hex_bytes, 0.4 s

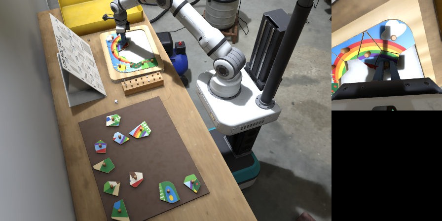R -255 1171 1388, 0 100 0, 5 0 100, 16. Base. Camera 2078, -1 80 60, 100 1 0

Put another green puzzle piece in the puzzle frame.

800800800800800800B7B800800800
